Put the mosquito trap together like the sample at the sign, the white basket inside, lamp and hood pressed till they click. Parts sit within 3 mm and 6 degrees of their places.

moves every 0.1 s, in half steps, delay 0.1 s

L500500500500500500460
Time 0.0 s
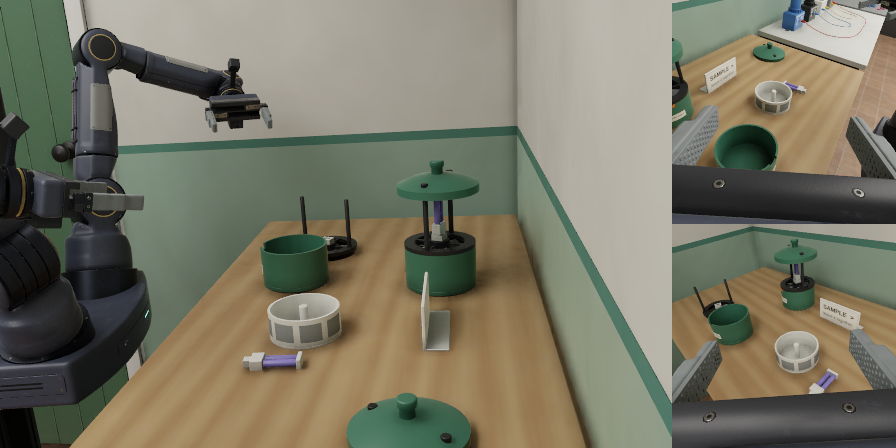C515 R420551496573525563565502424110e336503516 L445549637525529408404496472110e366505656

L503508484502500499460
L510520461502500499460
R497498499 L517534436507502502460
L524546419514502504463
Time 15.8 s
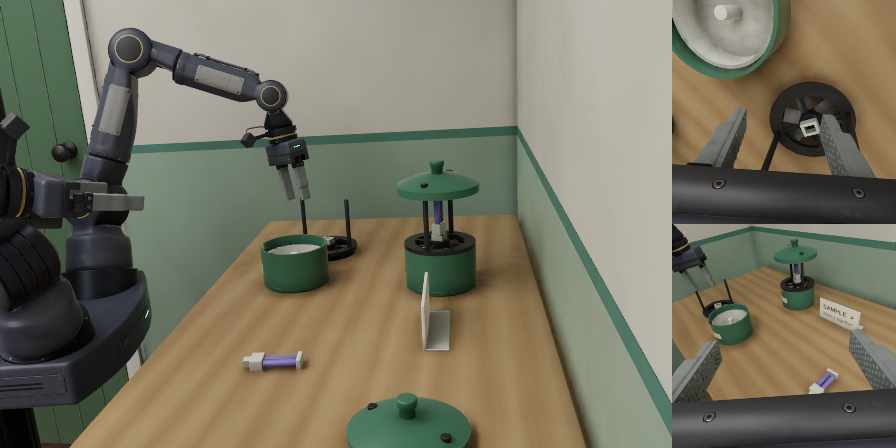C515 R420551496573525563565502424110e336503516 L472592637516598489452517586062e390506646

L504500518509536501500
L504500520509536503500
L504498520509538503500
L504500520507538502500
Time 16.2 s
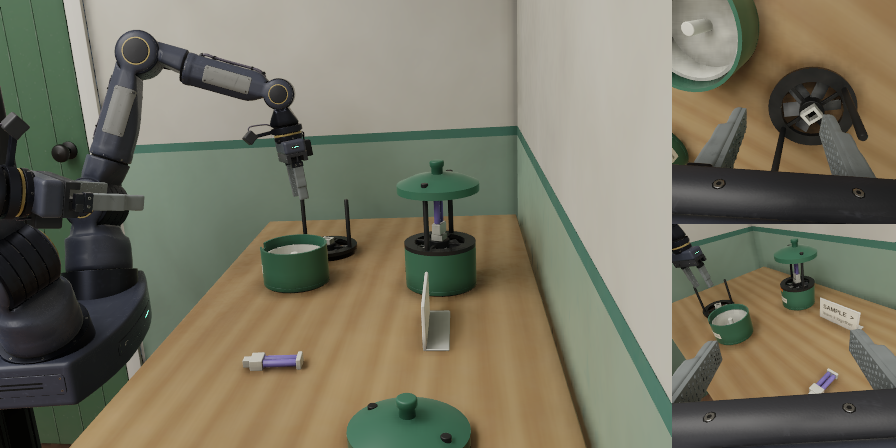C515 R420551496573525563565502424110e336503516 L474591641511599492478510597062e393507646

L504498518507536502500
L504498520508538504500
L504498520508538504500
L504500520506536504500
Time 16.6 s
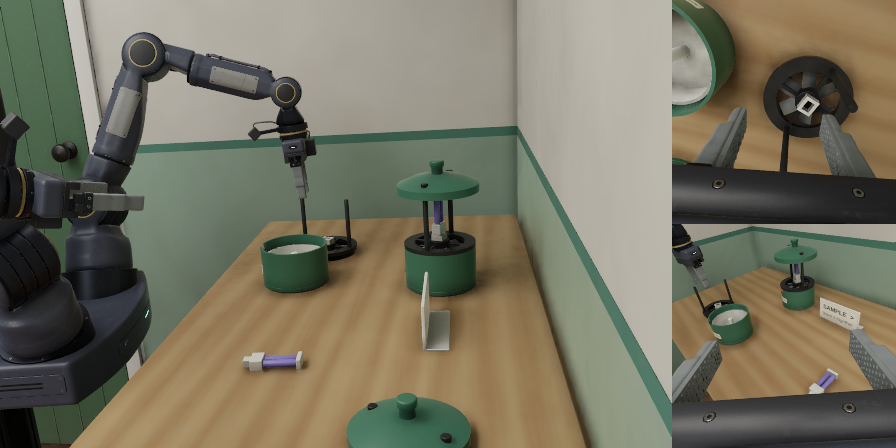C515 R420551496573525563565502424110e336503516 L475591645507600495507504600062e396508647

L504500518506538504500
L504500520506538504500
L506498523506538504500
L509498527505534503500
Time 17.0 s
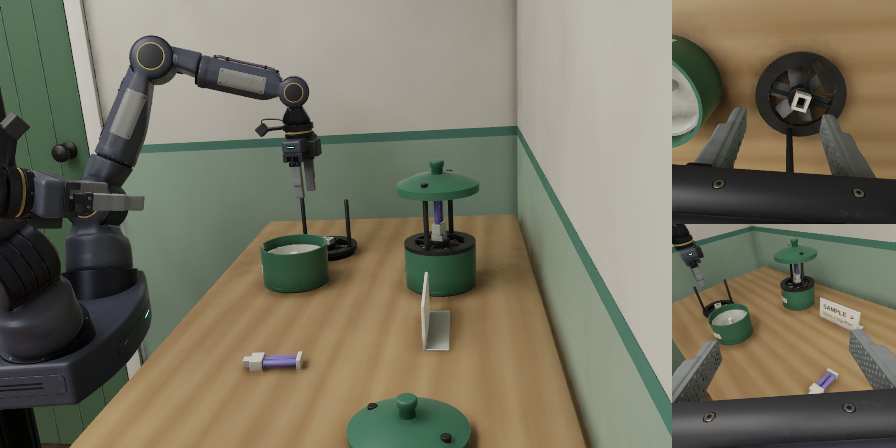C515 R420551496573525563565502424110e336503516 L476592649502600498535501594062e399510648

L511500534503524503500
L512498536503514501500
L508498525
L501498508500500500500
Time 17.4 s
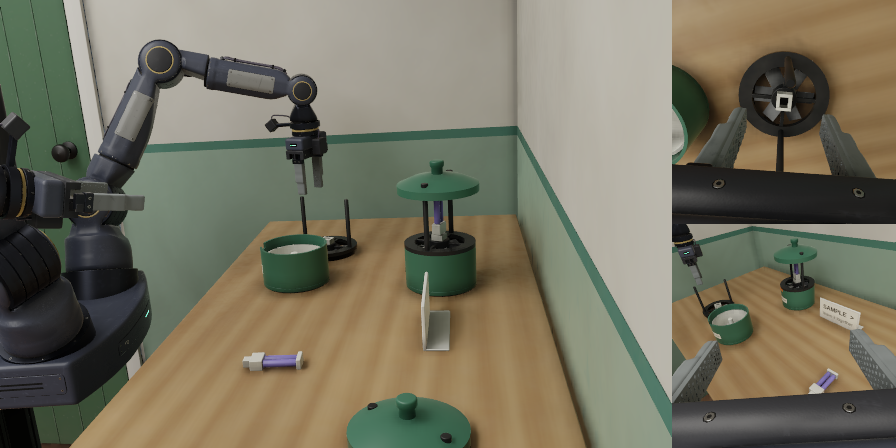C515 R420551496573525563565502424110e336503516 L479591656501600500549500587062e403513650

hold
L497498499500500500500
L499502498
L506522494
L512546492
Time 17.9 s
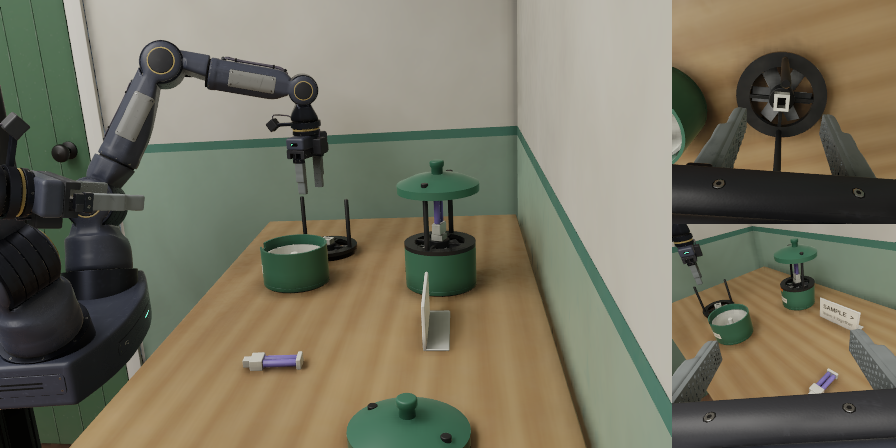C515 R420551496573525563565502424110e336503516 L479592656500600500550500587062e403513650

L517562488
L518570486
L519566487
L516558491
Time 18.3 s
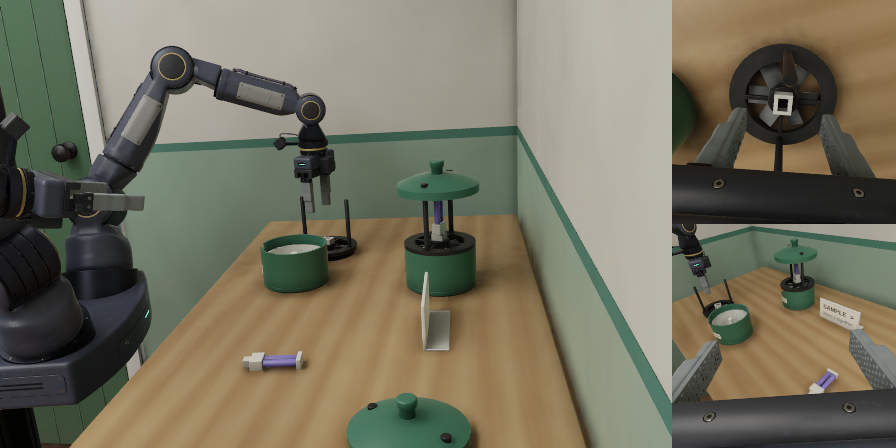C515 R420551496573525563565502424110e336503516 L483604654500600500549500587062e410517650

L509546495
L501536497
L499532498
L498530501
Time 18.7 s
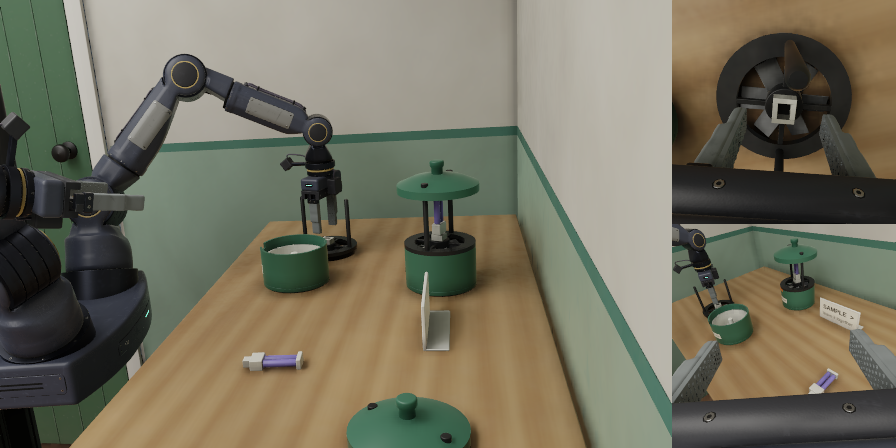C515 R420551496573525563565502424110e336503516 L485616653500600500549500587062e415521649

L498532501
L498526501
L498514501
hold
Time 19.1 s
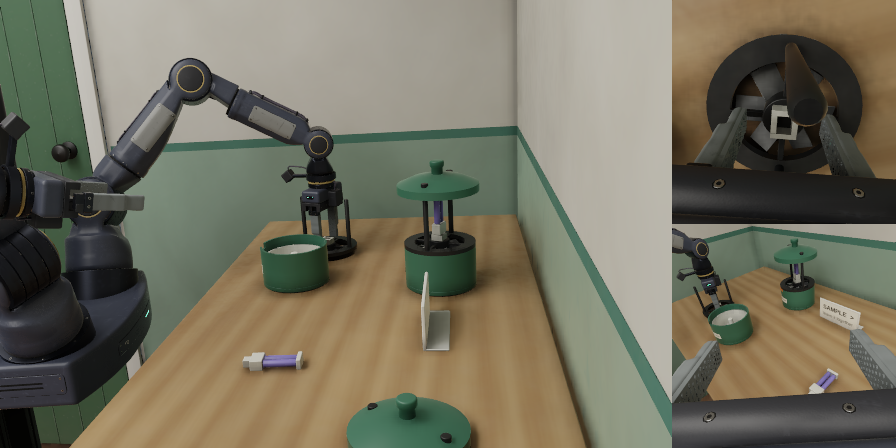C515 R420551496573525563565502424110e336503516 L485622653500600500549500587062e418524649

hold
hold
L499498498500500500460
L499498498500500500460
L498498501500500500460
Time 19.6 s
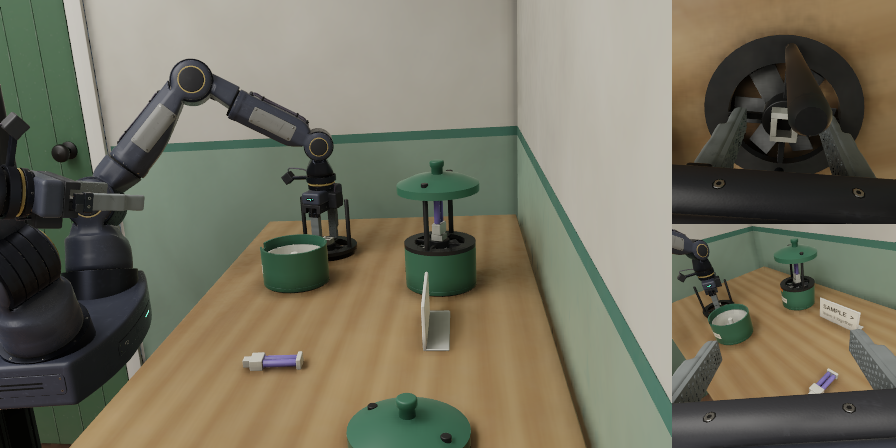C515 R420551496573525563565502424110e336503516 L485623652500600500549500587060e418524649

L498498501500500500460
L498500501500500500462
hold
hold
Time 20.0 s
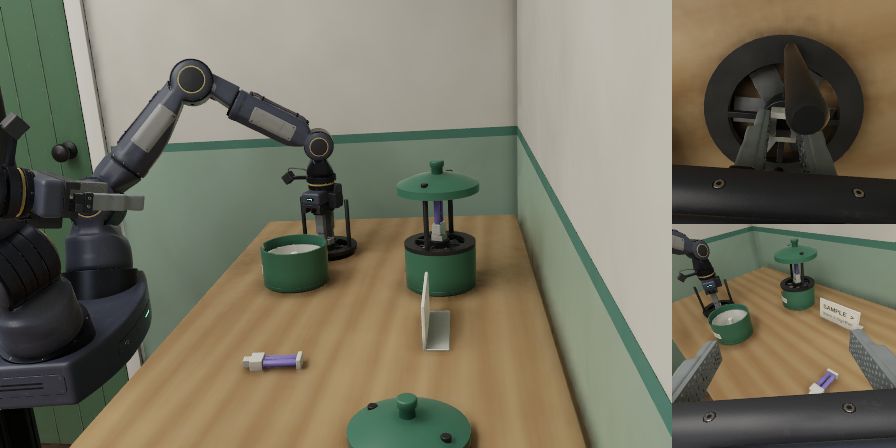C515 R420551496573525563565502424110e336503516 L485623653500600500549500587023e418524649

hold
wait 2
L498484501
L498458501
L500434500500494500500
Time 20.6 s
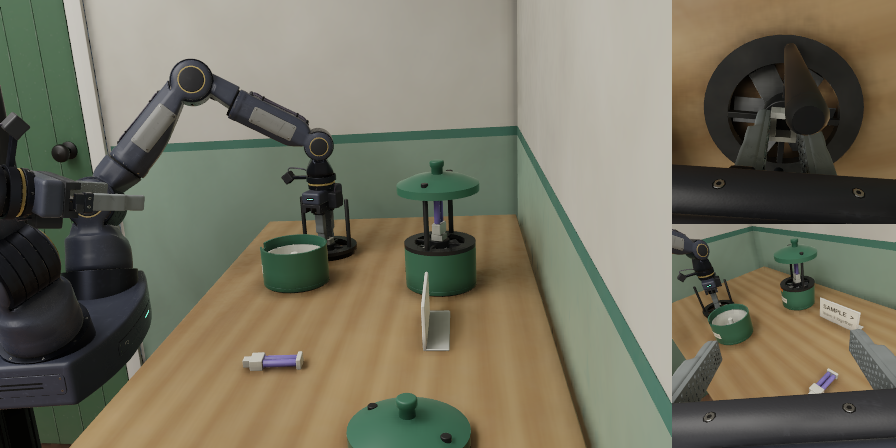C515 R420552496573525563565502424110e336503516 L485622653500600500549500587022e418524649

L499424498500484500500
L497430499500474500500
L498440501499466498500
L498450501500464500500
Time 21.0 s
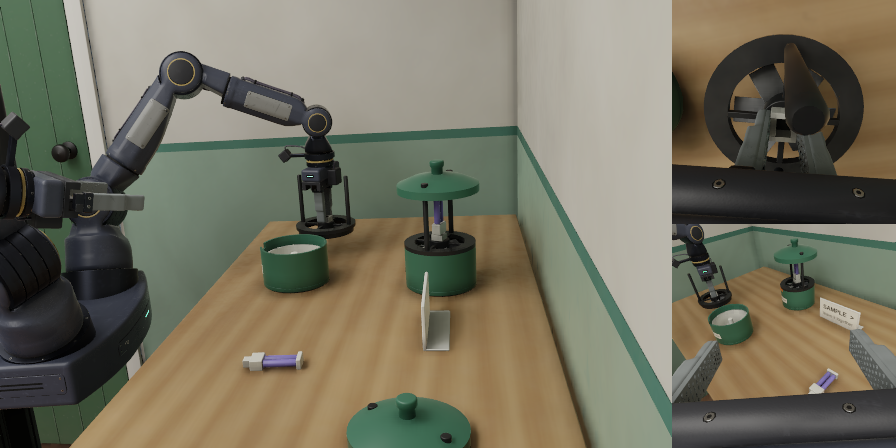C515 R420551496573525563565502424110e336503516 L485608652500600500539500592022e413519648

L497454499500462500500
L498460494500462500500
L499464490500464500500
L499472484500464500500
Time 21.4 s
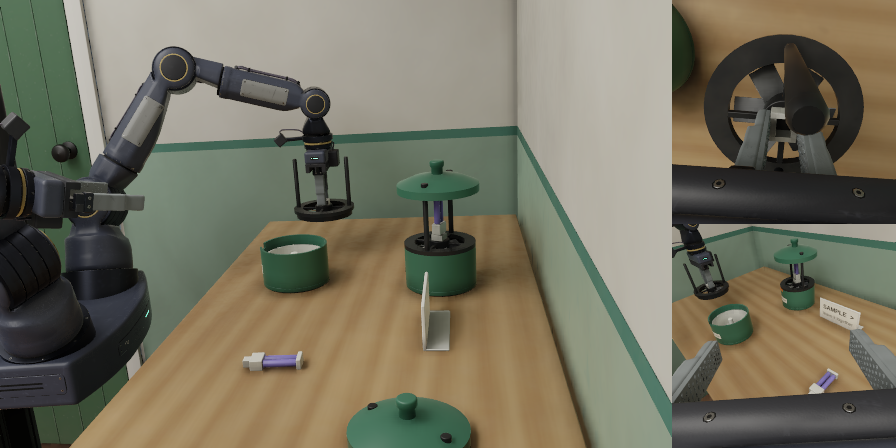C515 R420551496573525563565502424110e336503516 L485598652500600500512500599022e410516646

L498480475500464500500
L498486467500464500500
L498492461500462500500
L497498459500464500500
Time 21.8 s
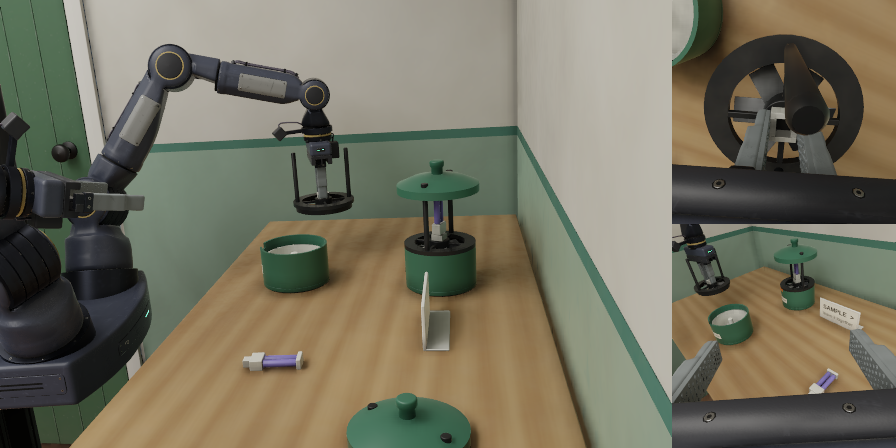C515 R420551496573525563565502424110e336503516 L485594647500600500484500599022e410515643

L496498457500464500500
L496498457500464500500
L499498458499464498500
L499498458499464498500
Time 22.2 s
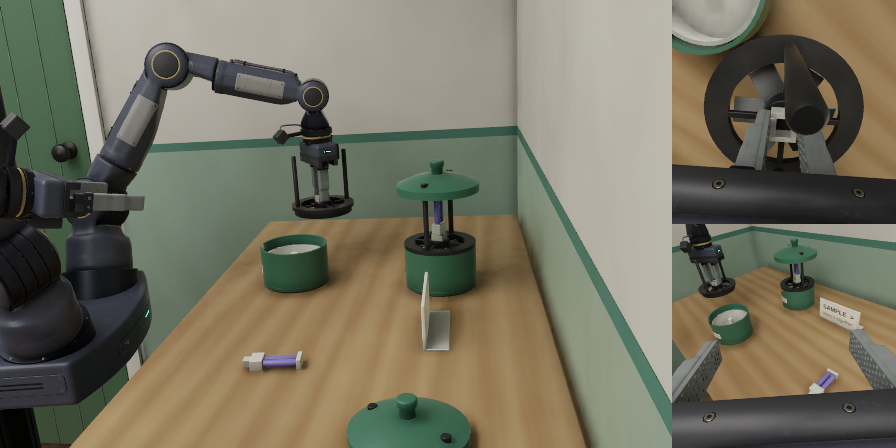C515 R420551496573525563565502424110e336503516 L485593637500600500458500591022e410514638

L496498457500462500500
L496498455500462500500
L498498456500464500500
L498498456500464500500
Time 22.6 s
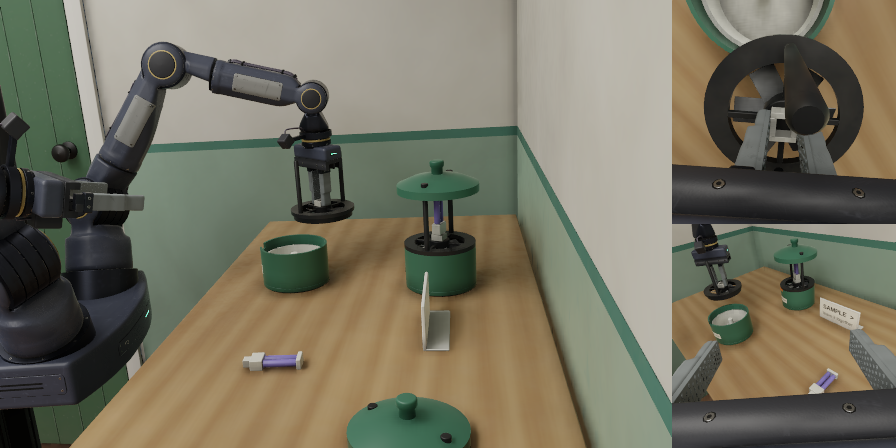C515 R420552496573525563565502424110e336503516 L485594628500600500434500575022e410513632

L496498457500462500500
L496498457500464500500
L497496459497464499500e500500466
L499496458497464499500e500500466
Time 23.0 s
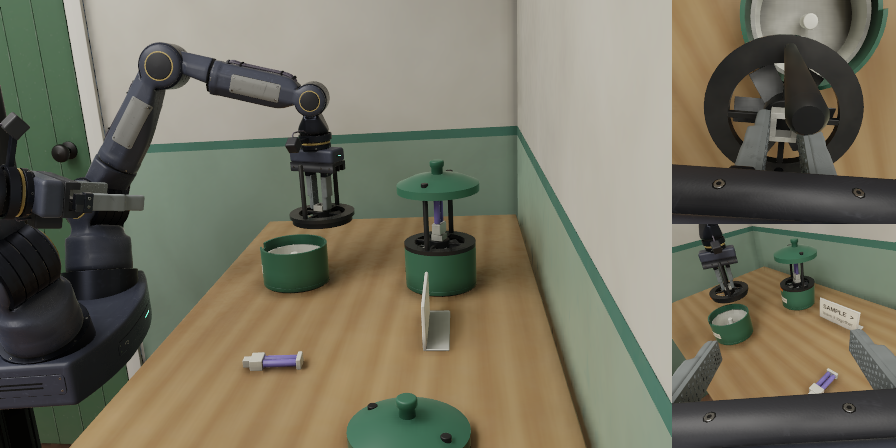C515 R420552496573525563565502424110e336503516 L485594618500600501416500554022e410513626

L498498456500464500500
L497498453500464500500
L496498444500466500500
L496498444500474500500
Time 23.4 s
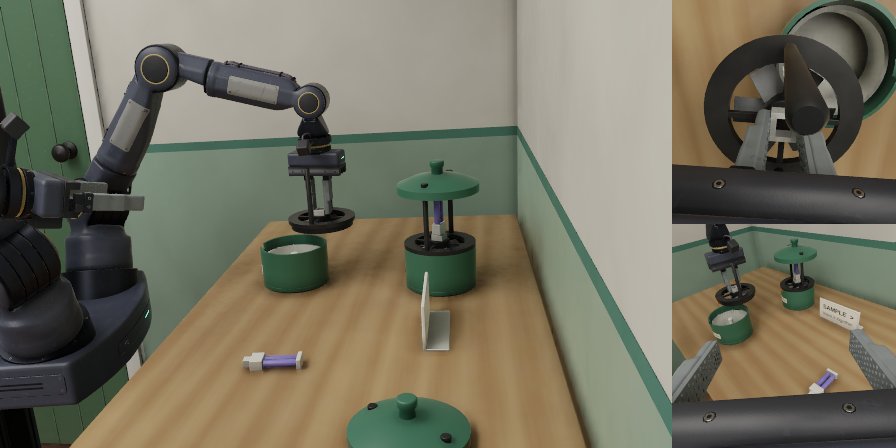C515 R420552496573525563565502424110e336503516 L485594609500600500404500529022e410513619

L497498453500486500500
L498498469
hold
L497498499
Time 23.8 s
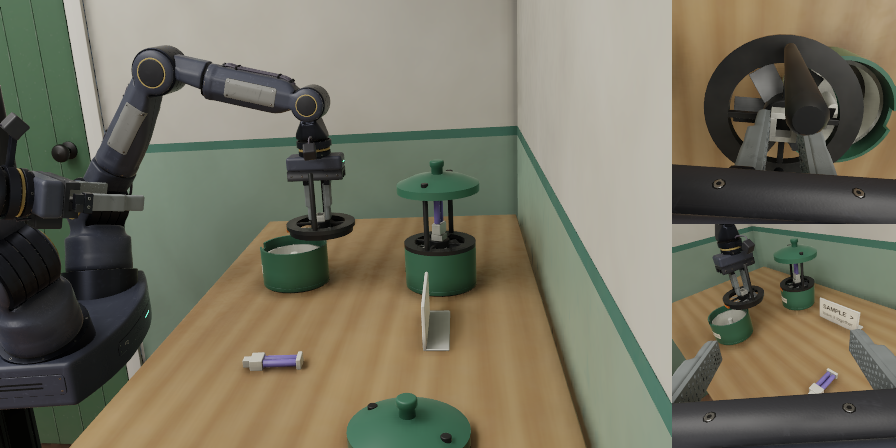C515 R420552495573525563565502424110e336503516 L485594598500600500401500516022e411514613

L498498501
hold
L487498506
L466502518
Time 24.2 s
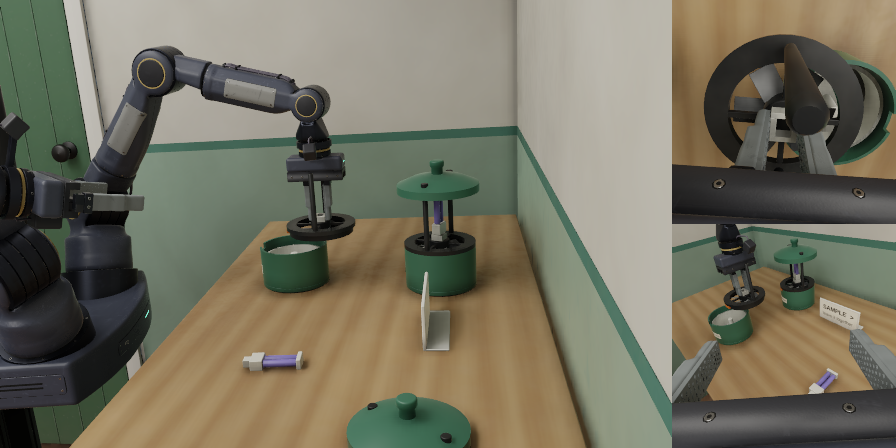C515 R420552495573525563565502424110e336503516 L485594598500600500401500516022e411515613

L448504528
L437504533
L442508529497500499500
L459514522
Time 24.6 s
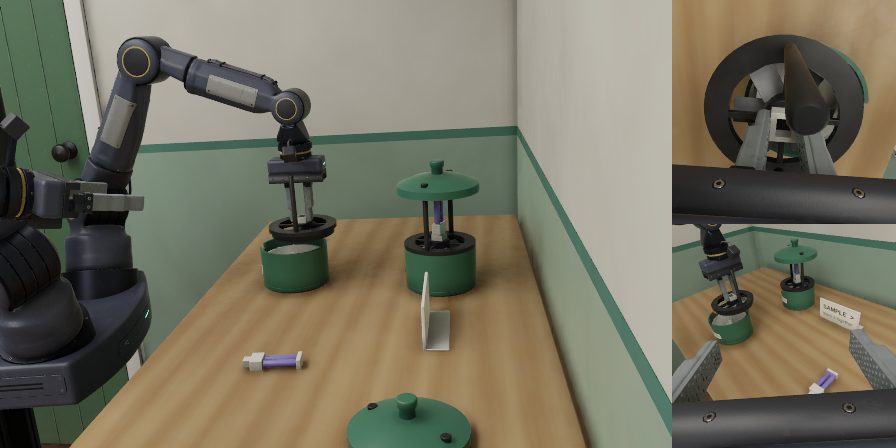C515 R420552495573525563565502424110e336503516 L474595603500600500401500516022e403509618

L475520514
L487522506
L494518502
hold
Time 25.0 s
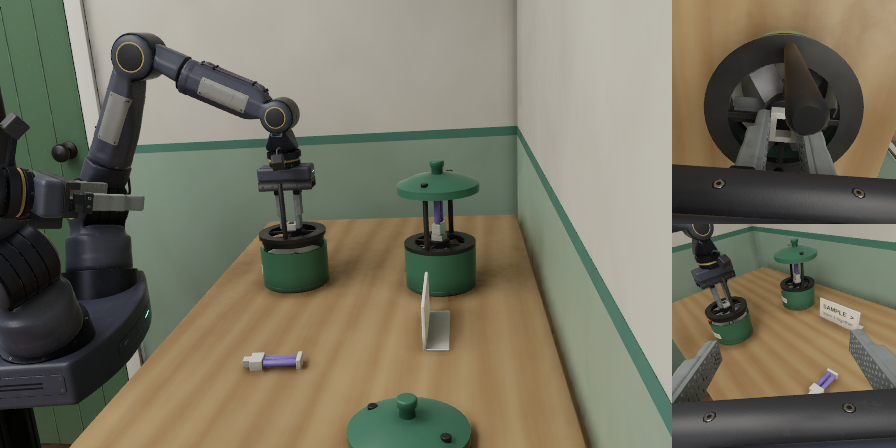C515 R420552495573525563565502424110e336503516 L469600606501600499401501516022e399507621

hold
hold
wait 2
L501502502
L501506502
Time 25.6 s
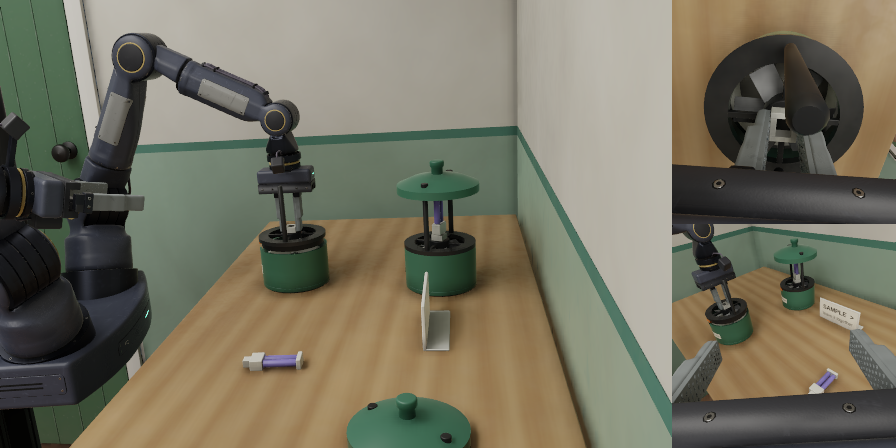C515 R420552495573525563565502424110e336503516 L469601606501600499401501516022e400507621

L498508501
L496510501
L498498501
hold
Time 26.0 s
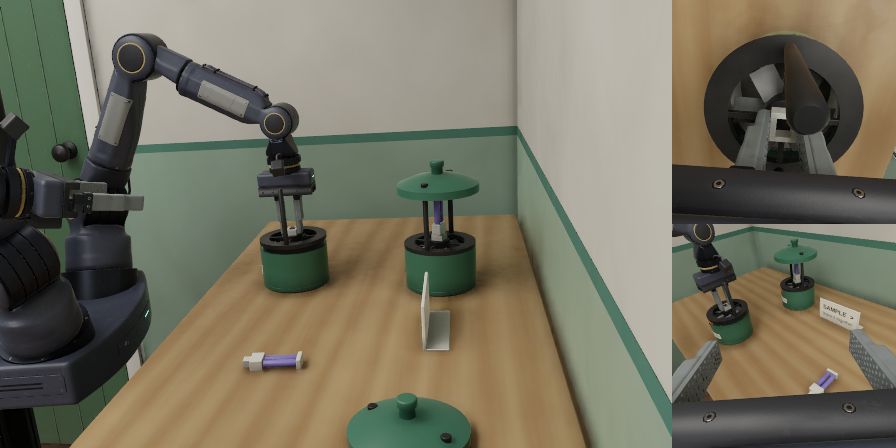C515 R420551495573525563565502424110e336503516 L469602606502600499401502516022e400507620

hold
hold
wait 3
L496494501501500502500
L496492501
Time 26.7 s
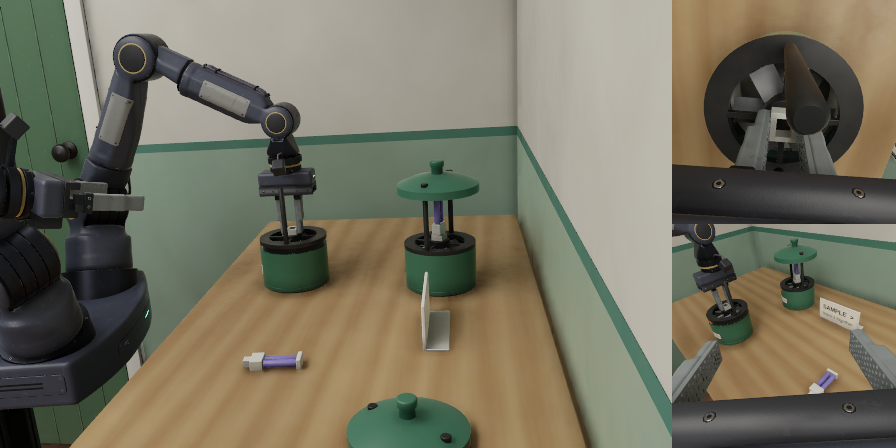C515 R420552495573525563565502424110e336503516 L469602606500600499401501516022e401508620

L498496501501500502500
L498502501
L498506501
L499508503
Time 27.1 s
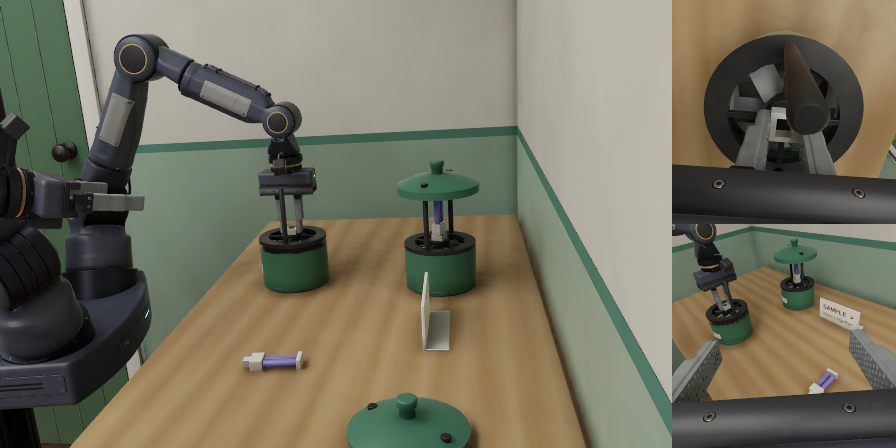C515 R420552495573525563565502424110e336503516 L469602606499600499401499516022e401508620

L499508503
L498508501
L498508501
L498508501
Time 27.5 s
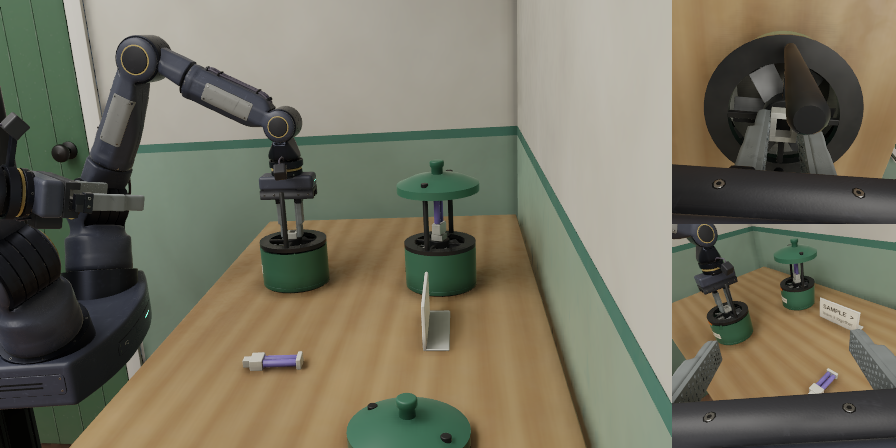C515 R420552495573525563565502424110e336503516 L469604606499600499401499516022e402508620

hold
L498498501
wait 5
L496498501500500500524
hold
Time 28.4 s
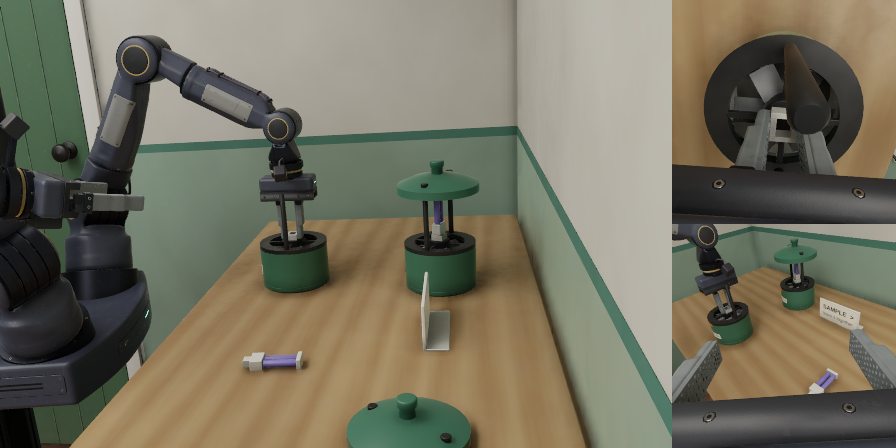C515 R420552495573525563565502424110e336503516 L469605606499600500401499516022e402508619

hold
hold
hold
hold
L499494503
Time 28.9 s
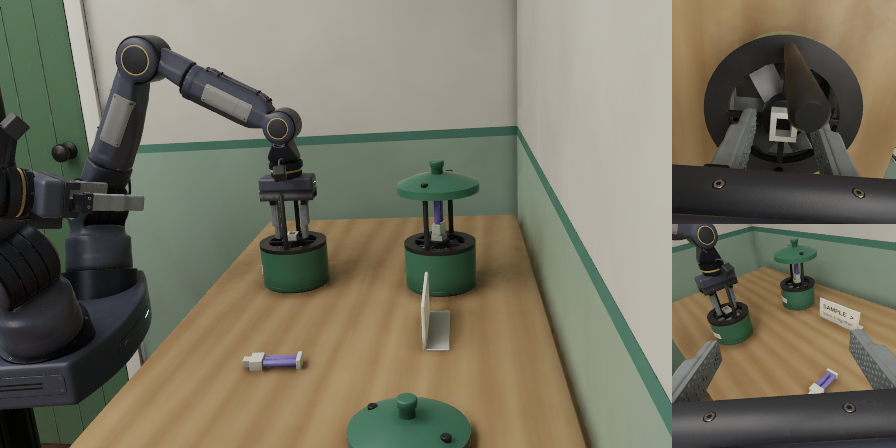C515 R420552495573525563565502424110e336503516 L469604606499600500401499516046e402508619

L499470503
L498444501
L497430497
L498426492
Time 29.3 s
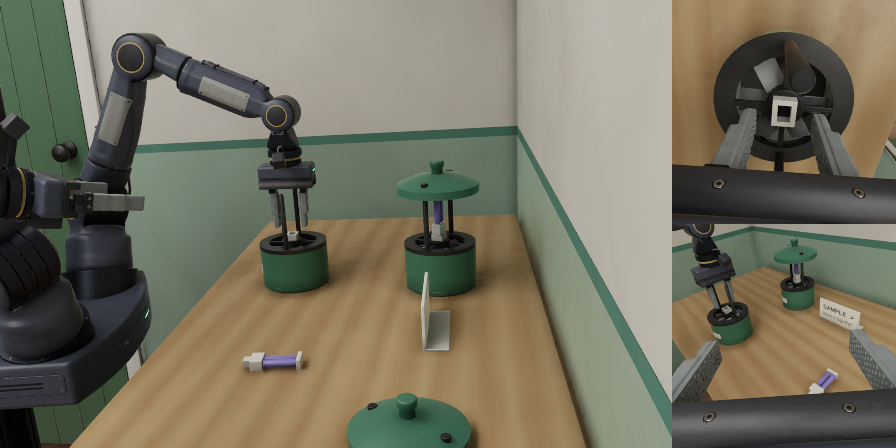C515 R420552496573525563565502424110e336503516 L469596606499600500401499516046e400507621

L496416482
L493412473
L491426473
L493446477
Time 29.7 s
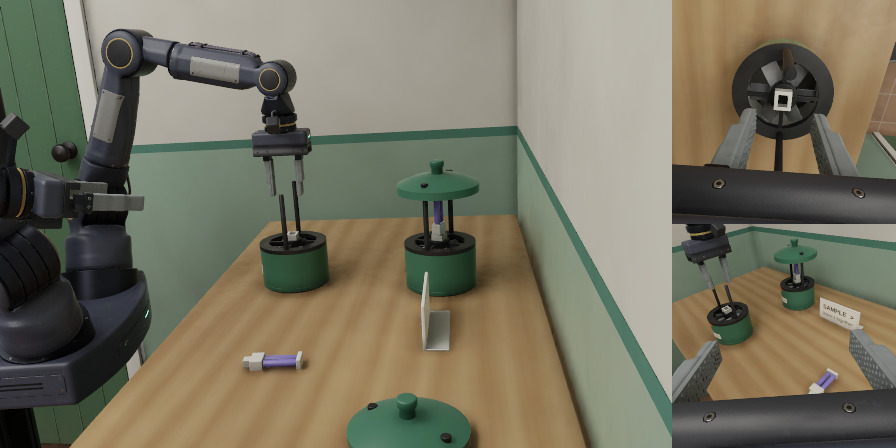C515 R420552495573525563565502424110e336503516 L468579601500600500401500516046e395505621

L496470489
L499490496
hold
hold
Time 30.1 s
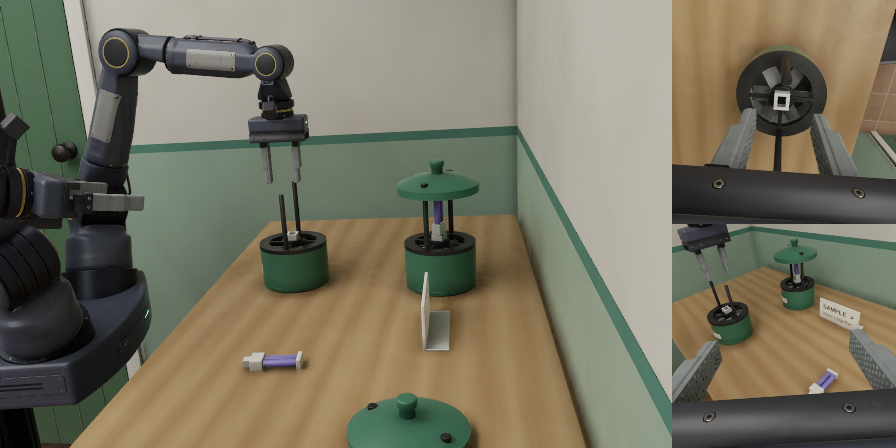C515 R420552495573525563565502424110e336503516 L468573599499600500401499516046e394505621

R511516509497492499460 L497488524499492496500
R525532517493482498460 L498478545498484492500
R525536519491472497460 L499472549494476489500
R520530517488468496500 L500474544492470488500
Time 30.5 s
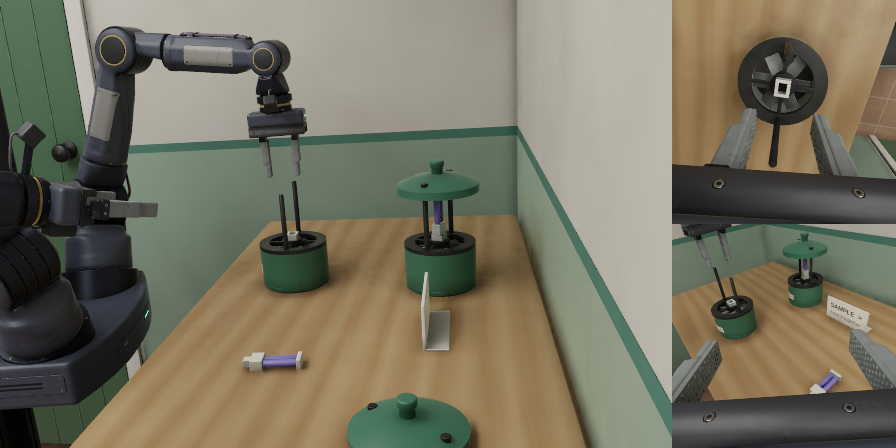C515 R423556498567526569572499430108e340502512 L468570605503600498400503508046e391504624

R516528516488466496466 L501474542492468488500
R514526517488464496500 L500476544492466488500
R513526515488464496500 L501476542489468487500
R513526513488464496500 L499476542487468487500
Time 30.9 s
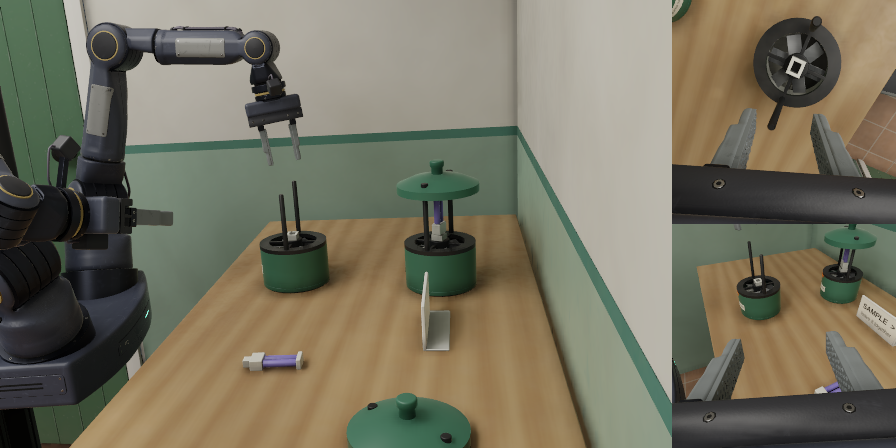C515 R427562501548531582587491452070e352502502 L468565614513599494402512483046e385502630

R513526513486466496500 L499476542488468489500
R513526513485466494500 L501476542488466489500
R512526511488464496500 L501474542488468489500
R514526510488464496500 L499474542486468490500
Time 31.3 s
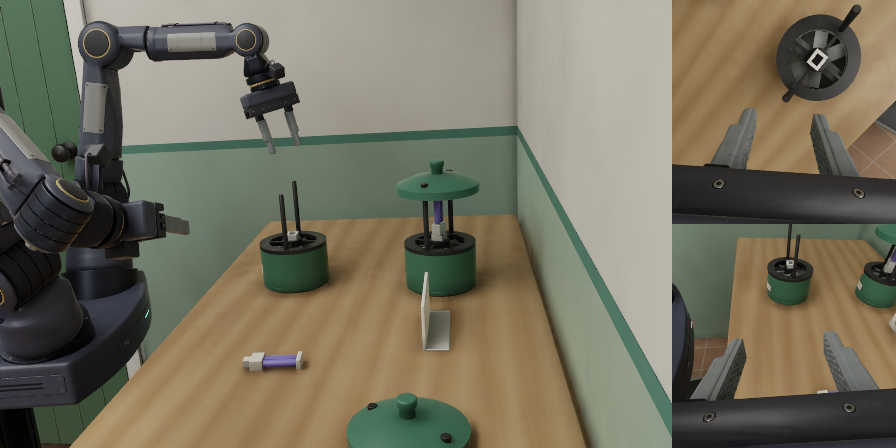C515 R430568503526538589596484478066e363504495 L469560623524596489411518458046e378501638

R514526510488464496500 L499474542484468490500
R512526511488466496500 L499474540484470490500
R512528511486466496500 L499474542482468491500
R513526508485466494500 L499474542482468491500
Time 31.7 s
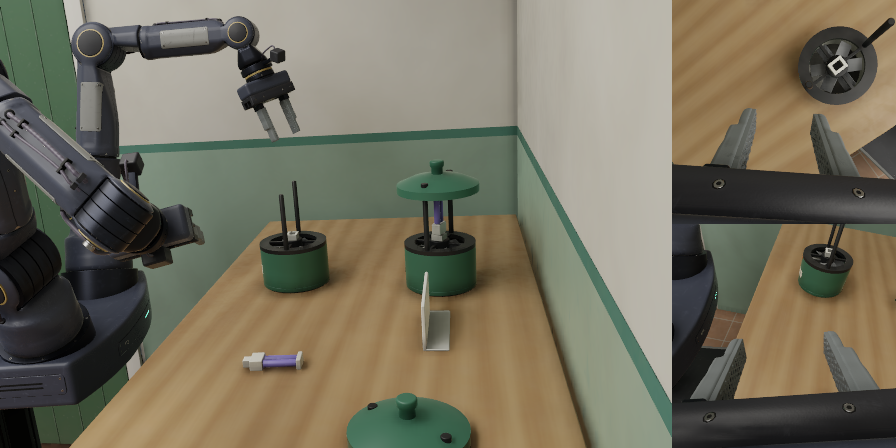C515 R434575505503545589598481507066e375507490 L469554632534593485425517436046e372501645

R513526508487464494500 L499474542482470491500
R513526506488464496500 L501474542480472492500
R515526506488466496500 L501476542480472492500
R515528506488466496500 L499474542480470492500
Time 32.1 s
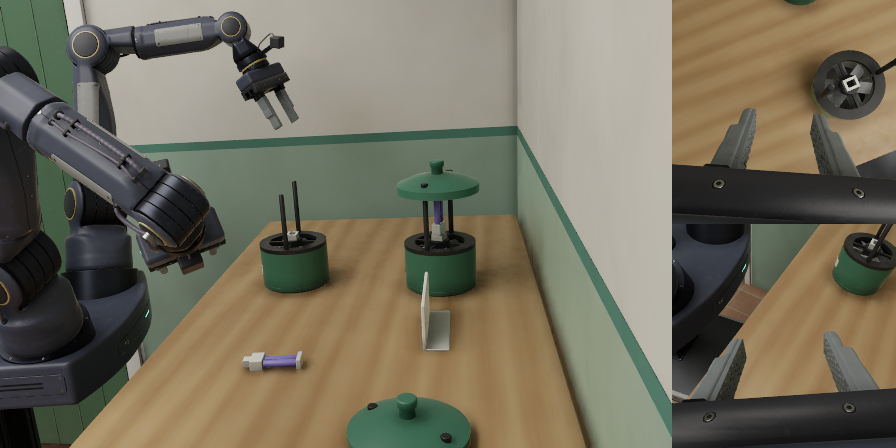C515 R437581507481554582592479534066e385510489 L470549641544588481442511419046e366503651

R513528506488466496500 L499472547479472492500
R515526506486464496500 L498468551479476492500
R515526506486464496500 L499472547488486496500
R515526506487466494500 L497478537496494499500
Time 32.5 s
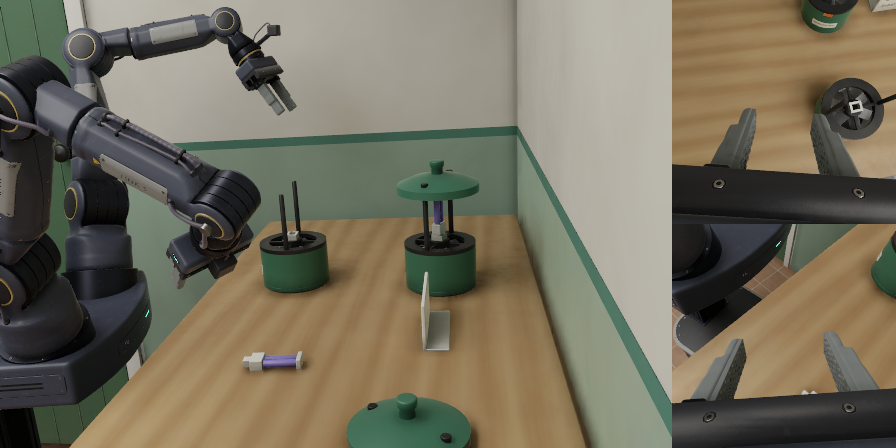C515 R441587508463562569578481559066e395514489 L470543651553582477460500409046e362504656

R516528503487466494500 L498488520
R518526503488464496500
R518526503488464496500
R515526501486466496500 L498498501
